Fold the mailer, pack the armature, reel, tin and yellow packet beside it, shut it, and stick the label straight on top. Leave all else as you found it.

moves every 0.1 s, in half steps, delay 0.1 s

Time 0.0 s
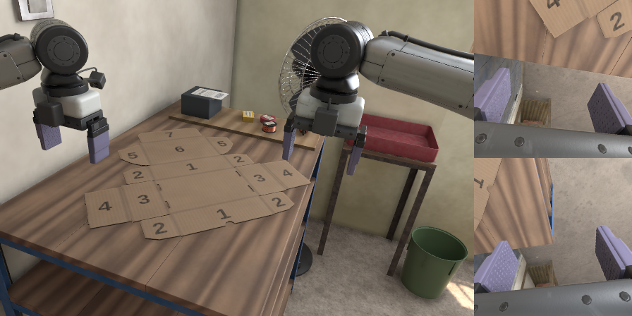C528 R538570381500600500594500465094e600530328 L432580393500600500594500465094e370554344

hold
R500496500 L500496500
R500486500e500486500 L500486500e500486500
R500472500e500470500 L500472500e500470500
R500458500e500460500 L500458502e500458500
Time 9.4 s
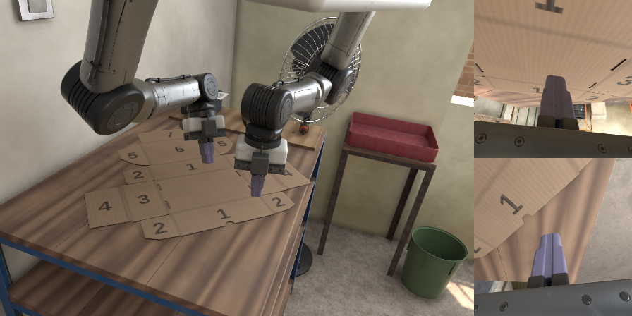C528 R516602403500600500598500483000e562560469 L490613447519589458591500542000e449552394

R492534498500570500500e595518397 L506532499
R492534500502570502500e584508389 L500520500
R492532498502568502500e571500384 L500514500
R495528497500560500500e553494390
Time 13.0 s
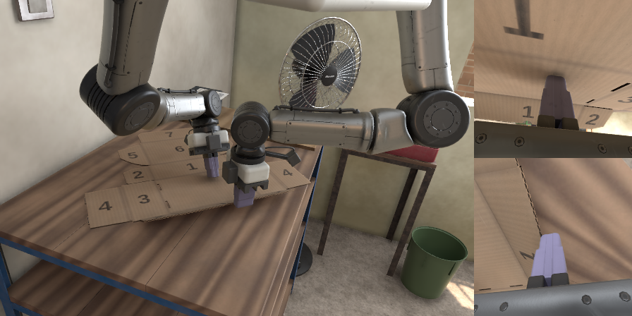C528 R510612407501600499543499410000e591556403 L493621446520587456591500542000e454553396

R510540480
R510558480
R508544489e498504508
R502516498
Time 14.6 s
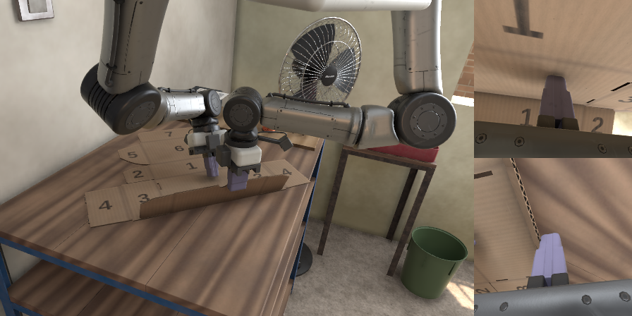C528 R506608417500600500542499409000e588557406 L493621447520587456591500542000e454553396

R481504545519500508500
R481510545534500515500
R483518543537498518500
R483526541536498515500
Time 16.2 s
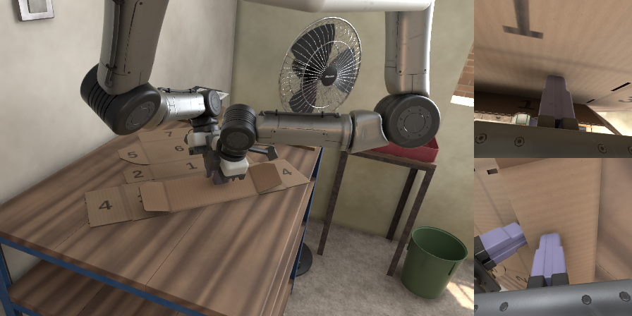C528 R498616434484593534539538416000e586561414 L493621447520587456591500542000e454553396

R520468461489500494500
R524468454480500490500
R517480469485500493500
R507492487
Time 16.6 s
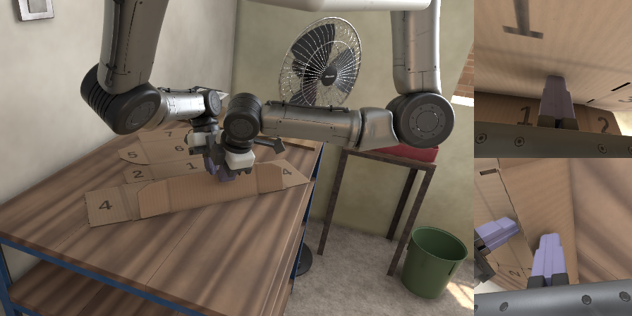C528 R501609427488596526541529413000e588558407 L493621447520587456591500542000e454553396

R503500496498500500500
hold
hold
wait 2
R503502496
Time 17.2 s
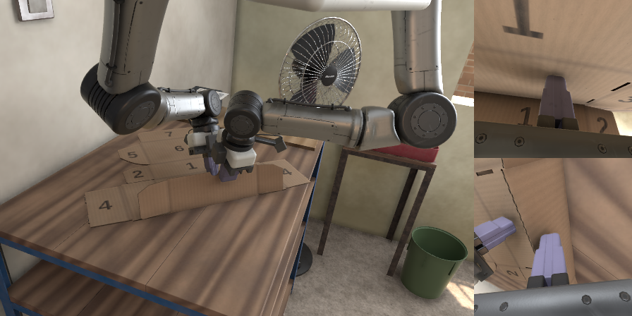C528 R502609426488596525541528413000e588557406 L493621447521587456591500542000e454553396

hold
R503502496
hold
hold
R508492491
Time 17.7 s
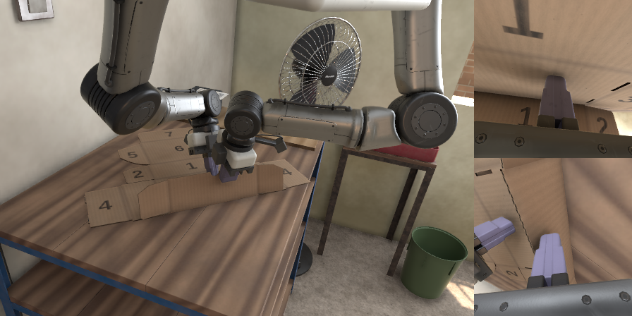C528 R502609426488596525541528413000e588557406 L493621447521587456591500542000e454553396

R516482483500500500540 L502514490498498500540
R532470474500500500540e529488486 L497502487499494504540
R549464471500502498540e546482485 L491486484504488509540
R568462475501504494540e559472481 L482456480511478515540
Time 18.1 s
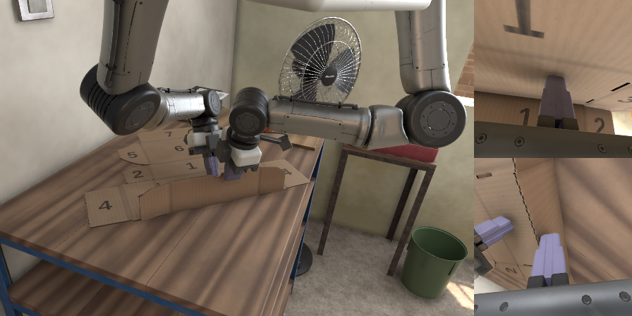C528 R505605423488596525541528413000e592556404 L492621447520588456590501543000e453554395

R584466491504506491540e566468485 L472430478516468520536
R593478515505510485535e564470495 L462426466519456524500
R599490535507514477500e555474503 L457430452523448527500
R590498547509516475500e542482507 L452442437525440528500
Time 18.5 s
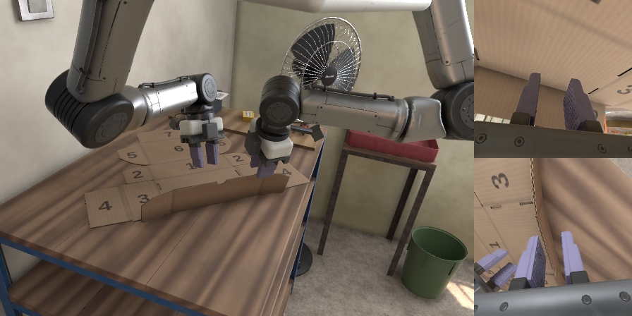C528 R522598421496596527539527412027e605550401 L487608441516594471577507563035e444554382

R574504546509514477500e529490508 L452456427525436528500
R554506538506510483500e515494505 L453470421523432525500
R534504523504508489500e506490491 L453480421523432525500
R516502511e499492485 L451490421523432527500
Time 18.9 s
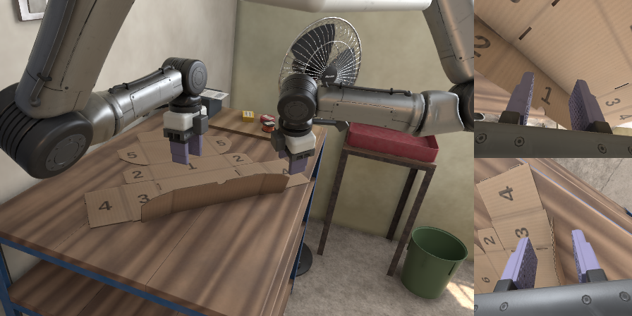C528 R539598430514594532534526409044e613547403 L477598427505600494539504592044e437554357

R505502503 L453496419521432527500
R502502502500500498500 L455504419519432526500
R500500502 L457506422519432526500
L462506427518438524500e521476417
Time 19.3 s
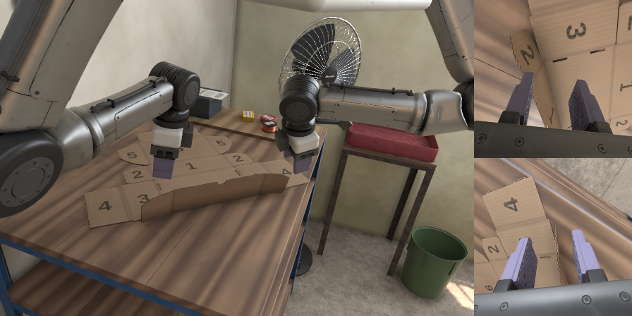C528 R541598432517593532533526409044e613546401 L467597409484599507489491599044e439550332

L468506438514450521500e515478436
L476506456511464517500
L486504471506476509500
L493502486503488505500
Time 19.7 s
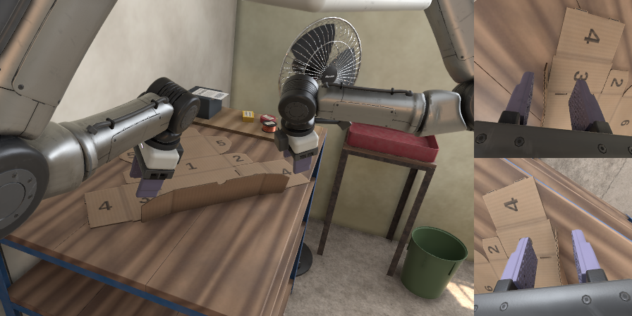C528 R541598432517593532533526409044e612546401 L460598396466594509456476586044e443545318

hold
L500500500
hold
hold
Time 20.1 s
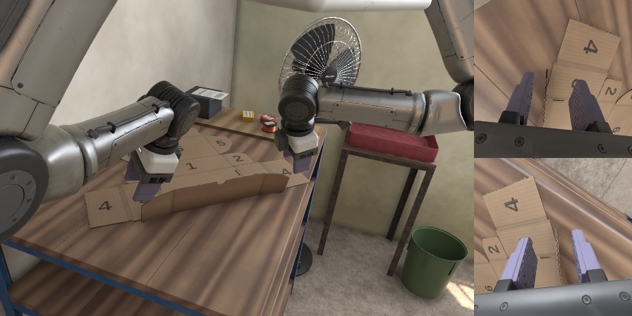C528 R541598432517593533533526409044e612546401 L459598394464593508452474584044e443545316

hold
hold
R498500502
hold
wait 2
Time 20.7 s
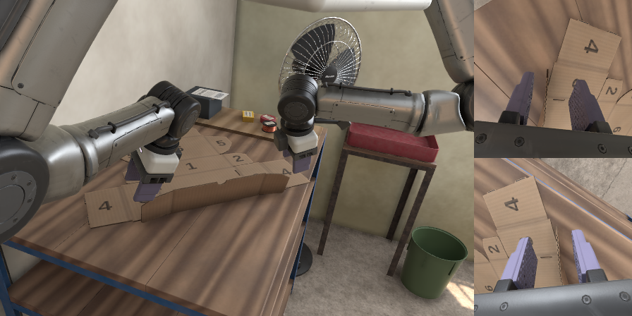C528 R540598432517593533533526409044e612546401 L459598394464593508452474584044e443545316

R499512504 L497512504
R496526509 L496526507500498500500
R495544515500498500500 L496544511
R494554519e491516523 L495556513e507514518
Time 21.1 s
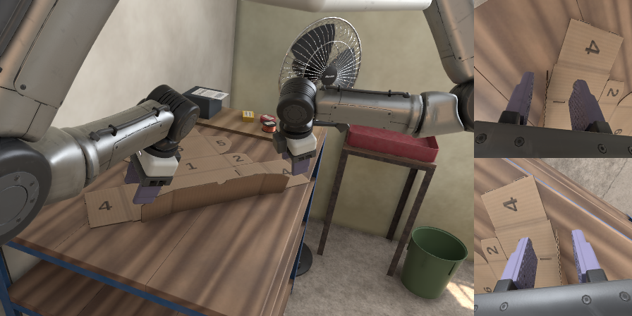C528 R540601433517593533533526409044e611547401 L458601395464593508451474583044e444545317

R497548516e491514523 L495550513
R496532511500500500460 L496534511500498500460
R499516506500500500460 L499516504500498500460
R500506502500500502460 L502504500500500500460
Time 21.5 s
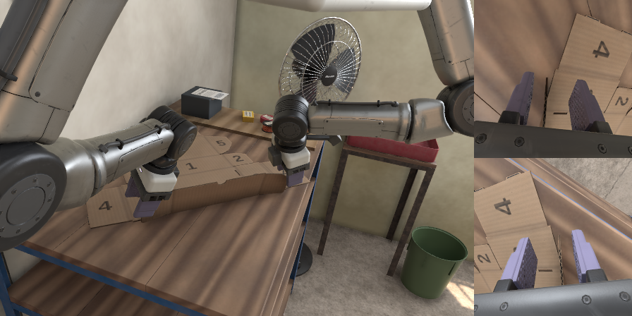C528 R539610436517593533534526409044e609549405 L457611398464593507451474583044e446548320

L500500498
R500500498500500500460 L500500498500500500463
hold
L500500500
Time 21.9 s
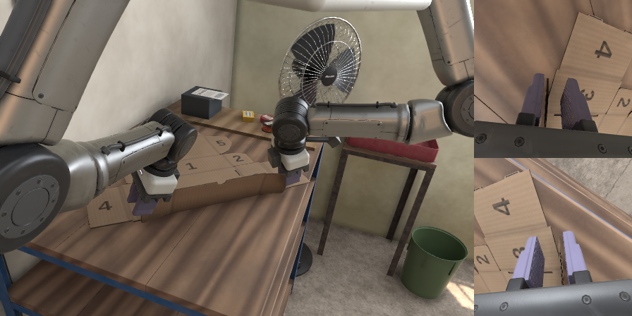C528 R539611437516593533534526409022e609550406 L457611398464593507451474583019e446548320

hold
hold
R500500500
R500500502500494498500 L500500502500504500500
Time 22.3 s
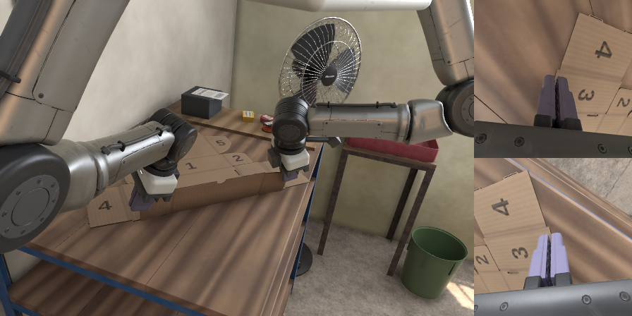C528 R539611437517593533534526409002e609549405 L457611398464593507450474583002e446548320

R493496515501472494500 L493496515497526505500
R484492527505448487500 L488492530494554511500
R470488537508426483500e506524581 L489490545490576516500e450490533
R459488539510410480500e504526601 L495488554490590520500e445488540
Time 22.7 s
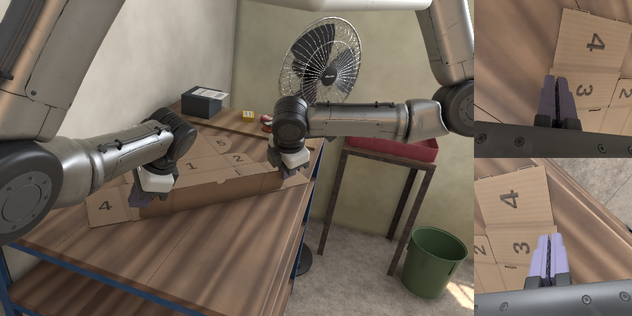C528 R538610439515592538552525418002e610551411 L456610401461591512469474591002e443548322

R448488534511400478500e493524603 L508488561489598522500e448488544
R442488525511398478500e486520599 L518490561489602522500e453490548
R436490513513396478500e478518598 L531492557487604524500e457490550
R432492502513396478500e470514594 L542494552489604524500e460488553
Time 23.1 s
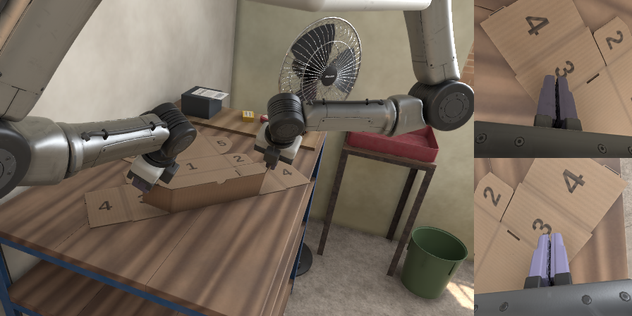C528 R528607447498587549595516474002e609556432 L456607413463587533540483590002e431545332

R435496489513396476500e466510585 L550498543489604524500e462488554
R437500477513396476500e462508578 L556500534487604524500e466488556
R446502464513398476500e459504571 L563504521487602524500e468486559
R454506458513398476500e457502569 L565508509487602526500e469484563
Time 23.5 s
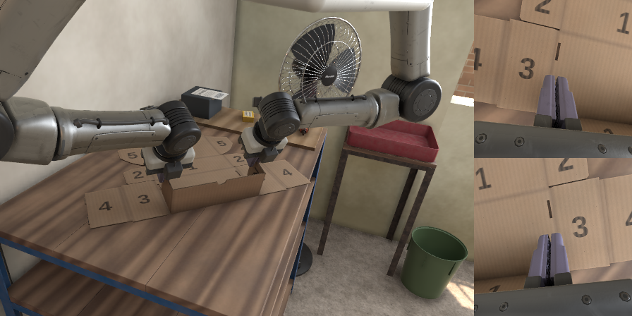C528 R514606445475585546586498550002e602559450 L467606422479585549593502536002e423542343

R463508452511400478500e457500563 L562510496487600524500e471482563
R474510448511406478500e456498554 L556512487487594524500e473482564
R487510452510418482500e462496545 L545512481490582520500e478482559
R494510460508432483500e468496536 L535512481490568518500e483484554
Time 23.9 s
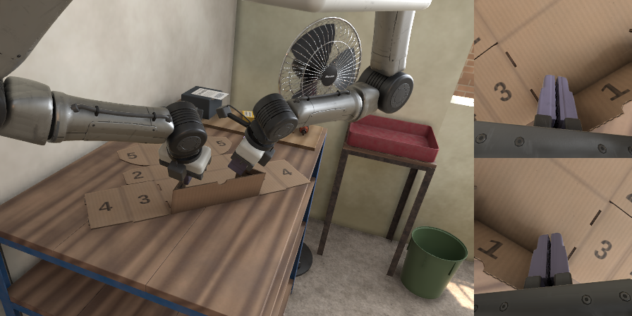C528 R505608435462588530529481594002e592559464 L480608422501587549591519464002e417539356

R500508469504450489500e476496526 L522510482493548513500e488488540
R502504480504468493500e484498517 L513508486494532509500
R502502490503484496500 L506506493497516505500
L501504496497506504500
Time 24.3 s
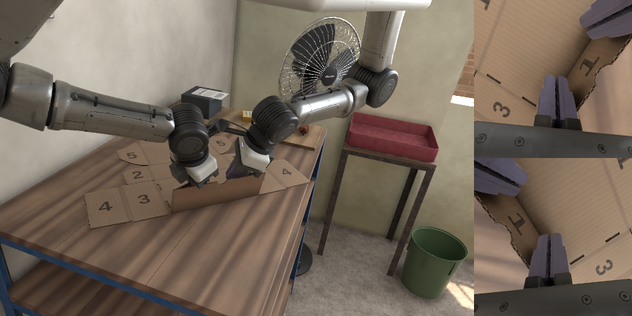C528 R505609428460590519490476596002e587558470 L486609419511590543569524432002e414536364

hold
hold
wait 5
R502500500500498500500 L498502502498500502500
R500498508497514504500 L491500506500484498500
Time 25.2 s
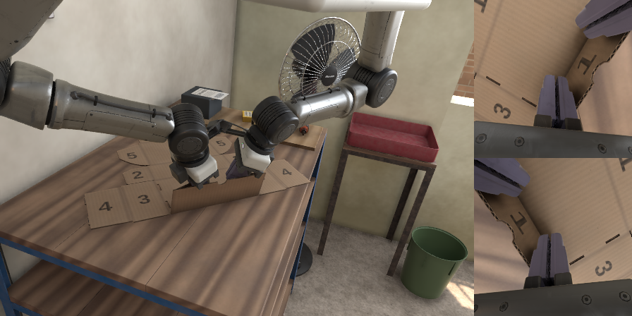C528 R505609428460590518488475596002e587558470 L486609419512590543567525430002e414536364

R501494523494536509500 L481498514504462493500
R506490540493564515500 L465494521505434487500
R514488552490586520500e541502457 L450492522508412481500e525520440
R525488556489598524500e545500448 L440492516511400478500e527520436
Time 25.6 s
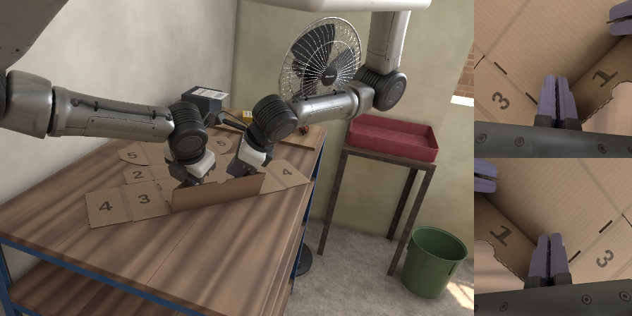C528 R505608434462588528523480595002e591559465 L481608422503588548589520458002e416538358

R534490554489602524500e547500440 L433492507511396478500e531520437
R544494546491602525500e546498434 L432496494511396476500e533518437
R547496538491594525530e542496437 L440498486513404478530e532516445
R532498523495560515500e527496459 L462500486507440487500
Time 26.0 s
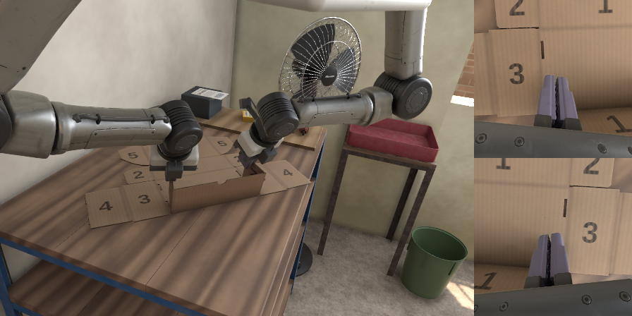C528 R513606444474585545584496555002e600559453 L468606423481585549595503531002e422542345

R513500509499522506500e510498484 L485500495503476496500
Re502500498
hold
L502500498
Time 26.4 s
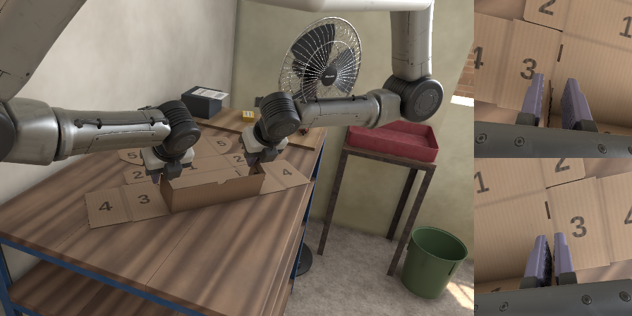C528 R516606446479585548592501539013e604558448 L464606422475585547588499548029e424543341

hold
hold
hold
hold
R501486496 L500486498
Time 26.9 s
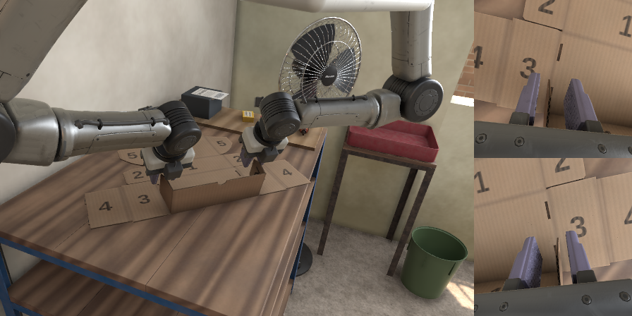C528 R516606446478585548592501539032e603558448 L464606422475585547588499548032e424543341

R504470493 L504472493
R510456490494500499500 L501458486495502497500
R518452491489500494500 L496452479487502493500
R529458498478498489500e519490516 L482458476476502489500
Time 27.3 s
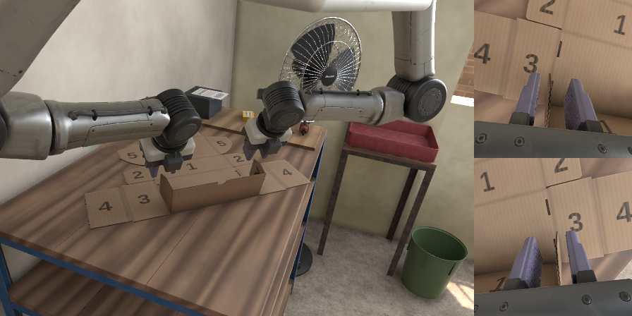C528 R518599444479587546592502539032e605558447 L465599419477587545588499547032e423541340

R542474503465496483500e524484532 L471472472466504485500
R554498517455496479500 L455496470457504479500
R562518527452496476468 L439518467452504476468
R569532541459496479500 L424532472457504479500
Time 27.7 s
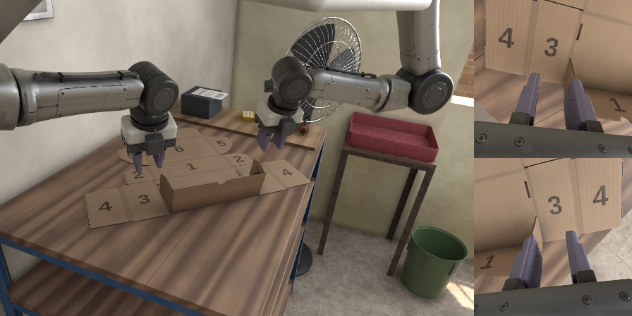C528 R527596446491598520591500541032e610555453 L457596413490597520589500545032e415534340

R573540552468496485500 L413540476468504485500
R575550562481498492500 L406552481482502490500e476468499
R572558566493500496500 L403558486493500496500e482476496
R565558560 L411556488
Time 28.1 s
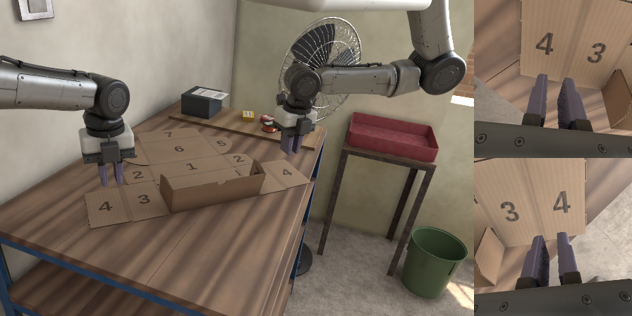C528 R543605458500600500590500543009e621545464 L438605408500600500590500543012e408526340

R553550552 L427550489
R537538536 L449538491500500500500
R524526523 L466526495
R512514511 L484512499
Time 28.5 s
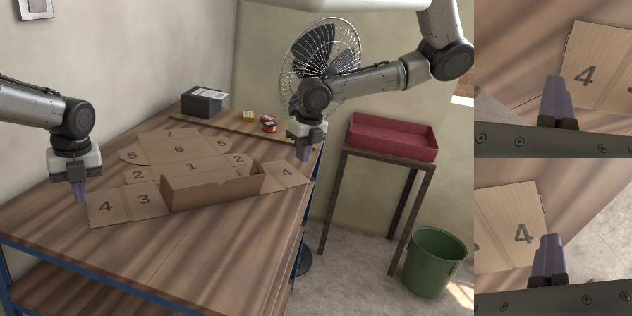C528 R553615468500600500590500543000e628538470 L424615406500600500590500543000e407524340

L496504499
hold
hold
R498506500 L500506500
R498514500 L500516500
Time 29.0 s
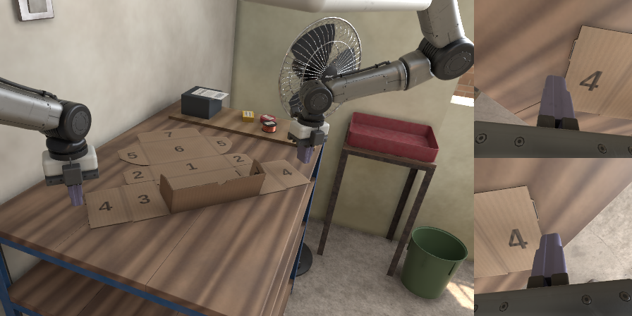C528 R554616469500600500590500543000e629537470 L423616406500600500590500543000e407524340

R500526500 L502526500
R500532498 L502532500
R500528498e490508498 L502528500
R498520498 L502520500
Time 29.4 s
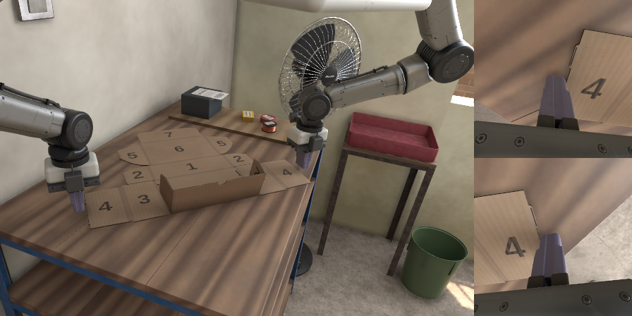C528 R554621469500600500590500543000e627539469 L423621406500600500590500543000e409527342

R494510499 L505510503
R491502494 L509504504
R487500493 L513502505
R489500494 L515500507
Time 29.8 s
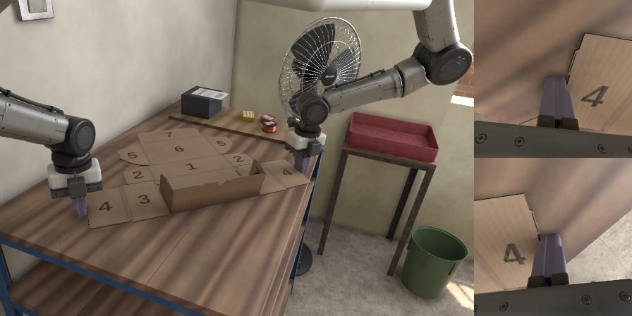C528 R553624468500600500590500543000e626540468 L424624407500600500590500543000e410528343

R495498497
R495496497 L511498506
R495494497 L511494504
R493490496 L509490504
